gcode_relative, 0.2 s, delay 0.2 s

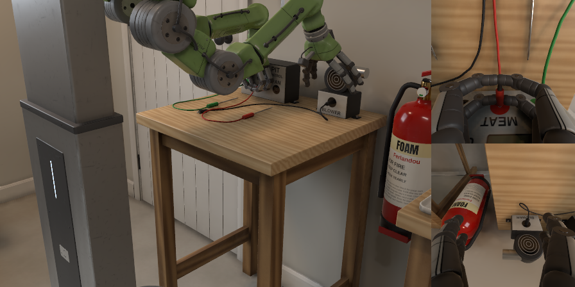R 532 -249 144, 47 -5 -88, 1 100 -6, 126, tips 18 -74 147, 18 74 147, -18 74 147, -18 -74 147. L 627 125 31, 1 1 -100, 3 100 1, 0, tips 19 -4 128, 18 -13 128, -18 -15 129, -18 6 129. Base. Camera -568 -978 454, 63 69 -36, 74 -68 -1

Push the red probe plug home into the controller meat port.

T1 G91 G1 X2.1 Y0.1 Z-1.1 A0.0 B0.1 C0.0 S126.1
T2 G91 G1 X-5.9 Y1.1 Z-5.1 A0.4 B-0.4 C-0.1 S0.0
M100 (base) 1.0 0.0 -0.1
